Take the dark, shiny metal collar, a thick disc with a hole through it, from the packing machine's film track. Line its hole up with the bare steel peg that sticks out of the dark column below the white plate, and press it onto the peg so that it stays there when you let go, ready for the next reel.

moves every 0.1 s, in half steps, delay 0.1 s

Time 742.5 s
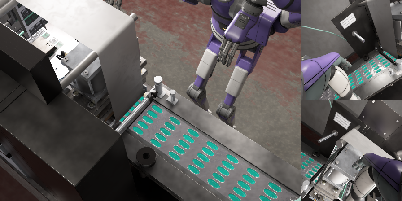C559 R462753505500600500436500423096t515488623i521606624m504606625r487607622e459753578 L547764460500600500564500577096t515512623i521394624m504394625r487393622e632746482

hold
L490506490
L475518477
L456530459501500501500
L442538448501498504500
L435542443501498507500
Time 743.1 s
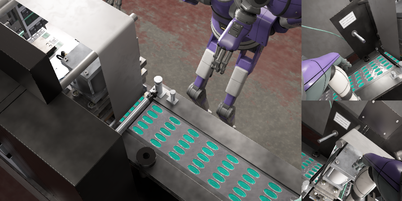C559 R462753505500600500436500423096t515488623i521606624m504606625r487607622e459753578 L540768454499600501564500577096t515512623i521394624m504394625r487393622e628746480

L432546441501496510500
L429548441504496513500
L429550441504496516500
L429550441505494517500
L428550442505492520500e456522459
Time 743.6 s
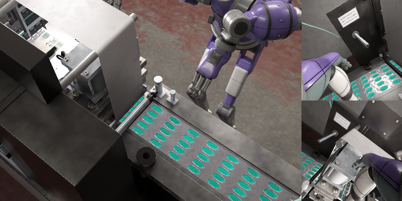C559 R462753505500600500436500423096t515488623i521606624m504606625r487607622e459753578 L522781438489599504561504579096t515512623i521394624m504394625r487393622e616746472

L429552443507492521500e457536452
L430552445507494521500e457538455
L430556445507492521500e454536461
L429554449505492523500e456542459
L430560450505492523500e456550459
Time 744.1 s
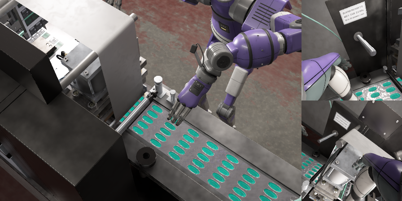C559 R462753505500600500436500423096t515488623i521606624m504606625r487607622e459753578 L502795423472596509554508584096t515512623i521394624m504394625r487393622e603754461

L432562452507492524500e456558459
L432568452508492526500e455558465
L434566455508490526500e457560469
L439574459508490526500e458566471
L444578462508492526500
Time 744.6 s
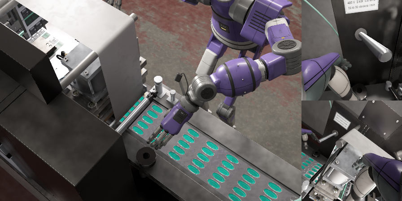C559 R462753505500600500436500423096t515488623i521606624m504606625r487607622e459753578 L485810412454588512547513588096t515512623i521394624m504394625r487393622e591769451

L451584466505492523500
L461584474504494516500
L473572484
L486560491e485542493
L496538496
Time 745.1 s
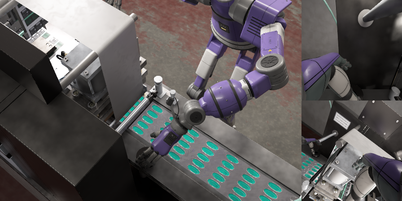C559 R462753505500600500436500423096t515488623i521606624m504606625r487607622e459753578 L473832405440579513540515590096t515512623i521394624m504394625r487393622e581782447

L500516497
hold
hold
hold
L500504500m500501500r500501500
L499520499t500496501i500505501m500505500r500505500
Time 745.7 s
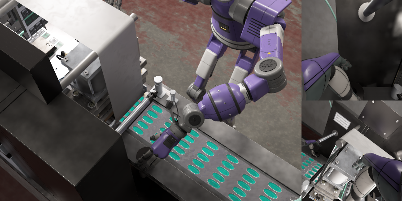C559 R462753505500600500436500423096t515488623i521606624m504606625r487607622e459753578 L473835404440579513540515591096t515512623i521394624m504394625r487393622e580786446

L497538500
L497548500500500503500t500496501i500505501m500505500r500505500
L500550500t500493500i500506500m500505500r500505500
L501540499t500494500m500505500r500505500
L500528500t500495500i500504500m500505500r500505500
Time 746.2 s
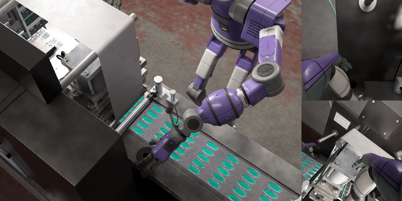C559 R462753505500600500436500423096t515488623i521606624m504606625r487607622e459753578 L472843404440579513540516590093t515508624i521400625m504399625r488399622e579792445

L500514500t500495500i500505500m500505500r500505500
L500506500t500494500i500505500m500505500r500505500
Lt499494500m500505500r500505500
Lt498494500i500505500m500505500r500505500
Lt499494500i500505500m500505500r500505500
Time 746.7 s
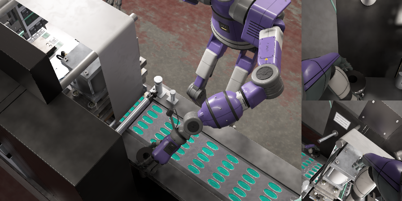C559 R462753505500600500436500423096t515488623i521606624m504606625r487607622e459753578 L473848404439578513539516591074t516498624i521409625m504408625r488408622e579794445

Lt500499500i500505500m500505500r500505500
Li500499500m500505500r500505500
Lt500494500i500503500m500501500r500504500
Lt500485500i500507500m500502500
Lt500477499i500512500m500504499
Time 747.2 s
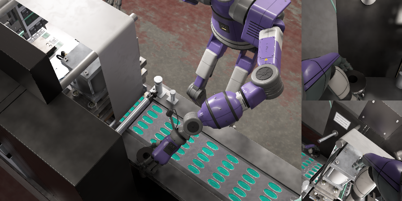C559 R462753505500600500436500423096t515488623i521606624m504606625r487607622e459753578 L472849404439578513539516591070t515497624i521412625m504413625r488416622e579794445

Lt501477499i500512500m500506499
Lt501477499i500514500m500507499r500502500
Lm500508499
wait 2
L504478502
L508456506497500500500e518478499
L522436515490506501500e540468498
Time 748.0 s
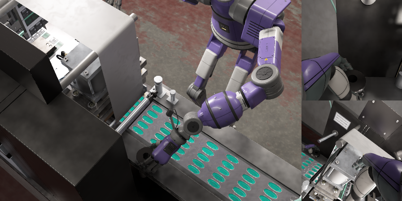C559 R462753504500600500436500423096t515488623i521606624m504606625r487607622e459753578 L473848404440579513540515591067t515494625i521412625m504412625r488417622e579793445

L535432525484516501500r500503500e558470497
L536436526477522502500e559474498
L533452526474524502500
L529462525473524504500
L526466522472526505500
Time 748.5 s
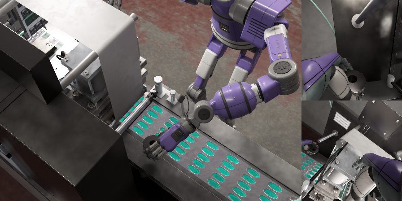C559 R462753505500600500436500423096t515488623i521606624m504606625r487607622e459753578 L480832410440580508551530581067t515495625i521412625m504413625r488418622e592787445

L525470523472526505500
L524472525473524507500
L524472525472524508500
L522474523472524508500
L521472524472524508500
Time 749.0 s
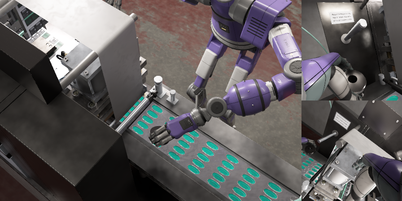C559 R462753505500600500436500423096t515488623i521606624m504606625r487607622e459753578 L487824416437578501564552556067t515495625i521413626m504413625r488419622e604788445

L522472526472524508500
L522470526473522509500
L521472527471522511500
L518472527471522511500
L516474526471520511500
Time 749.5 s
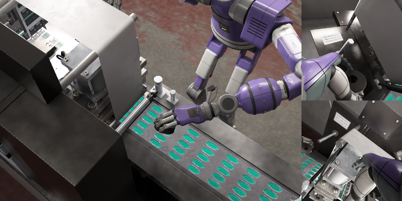C559 R462753505500600500436500423096t515488623i521606624m504606625r487607622e459753578 L492817422430572494568568526067t515495625i521413626m504413625r488419622e614791447

L515472527471520514500
L514472529471520514500
L512472524470518512500
L509472524469518513500i499512500m500506500r500501500
L508472526469518513500
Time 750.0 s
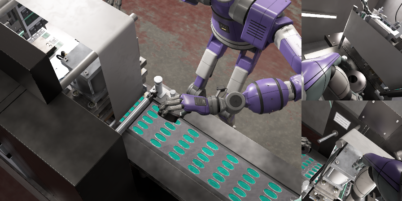C559 R462753505500600500436500423096t515488623i521606624m504606625r487607622e459753578 L495809429422561489562578494067t515495625i521413626m504413625r488419622e620795448

L505472526470516515500e504506502
L501474521470514515500
L498474521467514515500e496500498
L497478520467512515500e496492498
L493474518467510515500e493486498
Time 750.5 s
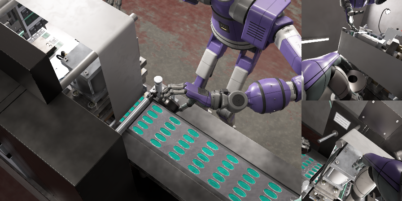C559 R462753505500600500436500423096t515488623i521606624m504606625r487607622e459753578 L496802435413547485549579462067t516495625i521413626m504413626r487419622e621798448

L488472517466510516500e486482497
L483470514467508515500e479480495
L472470508470506512500e472478494
L460466499474504511500e455476491
L459476486484502507500
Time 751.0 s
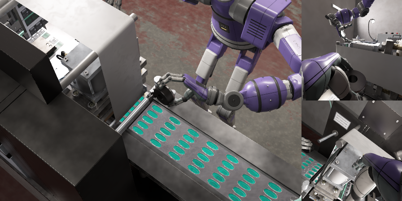C559 R462753505500600500436500423096t515488623i521606624m504606625r487607622e459753578 L492794438406530481535569437067t516495625i521413626m504413626r487419622e616793447

L465486478
L482494484t499477498i499513499m501506499r501500500
L494496494
hold
hold
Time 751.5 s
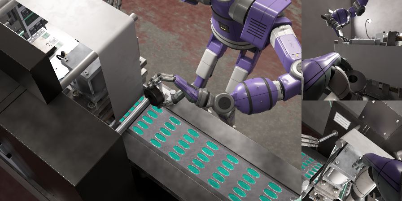C559 R462753504500600500436500423096t515488623i521606624m504606625r487607622e459753578 L484790435405526480532565432067t516495625i521413625m504413625r488419622e608790446

hold
L497496497499498501500
L496494496497496503500
L494494494
L493496493499498501500
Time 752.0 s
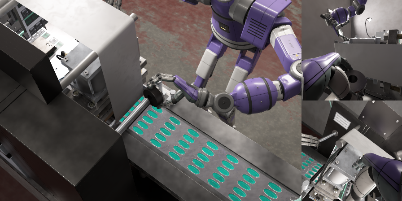C559 R462753505500600500436500423096t515488623i521606624m504606625r487607622e459753578 L484789434406524478533565431067t516495625i521413625m505413625r488419622e608790445

L493498493
L493500493
L493498493t498477498i500512500r499501500
L494498494
L496496498
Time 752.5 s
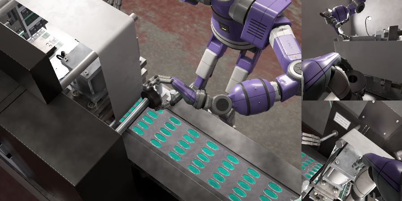C559 R462753505500600500436500423096t515488623i521606624m504606625r487607622e459753578 L482789432406524477533565431067t516495625i521413625m505413625r488419622e605790445

L496496498
L494494500501498499500
L493494501506492494500
L493492501509486492500
L494492500511484492500
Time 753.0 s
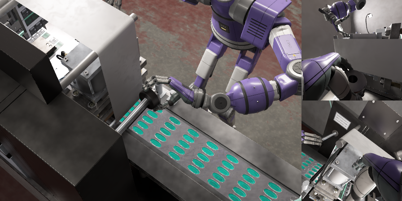C559 R462753504500600500436500423096t515488623i521606624m504606625r487607622e459753578 L480789432407527474538566435067t515495625i521413625m505413625r487419622e604789445

L494494497511486492500
L496496498506492494500
hold
hold
L492500489
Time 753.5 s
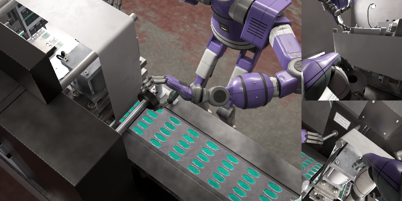C559 R462753504500600500436500423096t515488623i521606624m504606625r487607622e459753578 L479788431411534469546568442067t515495625i521413626m505413625r487419622e605788445

L479500476
L468498461
L463498455
L461498454500498500500
L466498458t501477498
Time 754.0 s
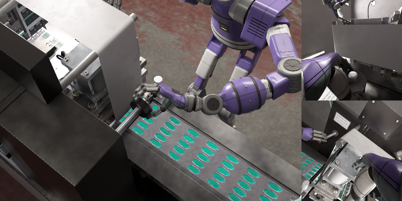C559 R462753504500600500436500423096t515488623i521606624m504606625r487607622e459753578 L472788422411534469546568442067t515495625i522413626m505413625r487419622e597786445

L474498467
L482498478
hold
hold
L500498500
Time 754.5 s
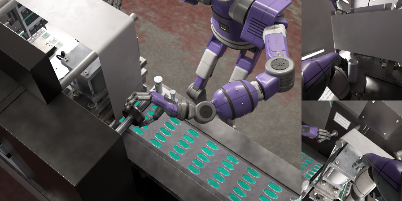C559 R462753504500600500436500423096t515488623i521606624m504606625r487607622e459753578 L467788416411534468546568443067t516495624i522413626m505413625r487419622e587784446

L500498500
L500500500t500483499i499509500m500504500
Lt500494500i500503500m500501500
Lt500501500i500499500m500499500r500499500
Lt500501500i500499500m500499500r500498500
Lt500501500i500498500m500498500r500497500
Lt500501500i500497500m500497500r500497500
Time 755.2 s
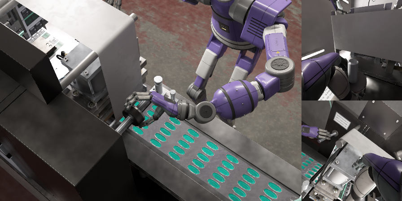C559 R462753505500600500436500423096t515488623i521606624m504606625r487607622e459753578 L467788416411534468546568443071t516498624i522412625m505412625r487418622e587785446

Lt499505500i500494500m500493500r500493500
Lt499508500i500492500m500491500r500485500
Lt499506500
Lt500502500i499497500m499496500
L503500503
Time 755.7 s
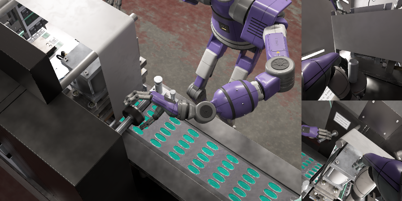C559 R462753505500600500436500423096t515488623i521606624m504606625r487607622e459753578 L467788416411534468546568443087t515505624i522403626m505403625r487404622e587785446

L514500517t500499500
L530500535
L546500553
L557500568
L561500572
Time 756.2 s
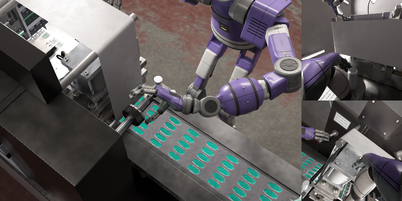C559 R462753505500600500436500423096t515488623i521606624m504606625r487607622e459753578 L473788423411534468546568443088t515504624i521402626m504402626r487402622e596786445

L558500569
L547500558
L534502542
L519500523
hold
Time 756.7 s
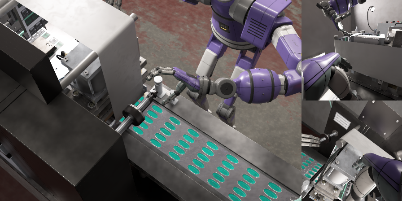C559 R462753505500600500436500423096t515488623i521606624m504606625r487607622e459753578 L487788439411534468546567443088t515504624i521402626m504402626r487402622e613791447

hold
hold
hold
hold
hold
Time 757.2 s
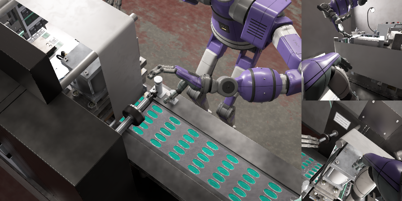C559 R462753505500600500436500423096t515488623i521606624m504606625r487607622e459753578 L487788440411534468546567443088t515504624i521402626m504402626r487402622e614791447

hold
hold
hold
hold
hold
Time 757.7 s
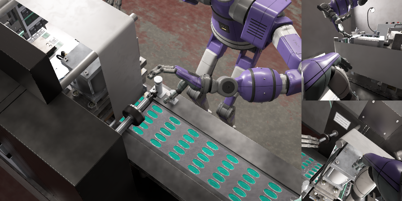C559 R462753505500600500436500423096t515488623i521606624m504606625r487607622e459753578 L487788440411534468546568442088t515504624i521402626m504402626r487402622e614791447

done
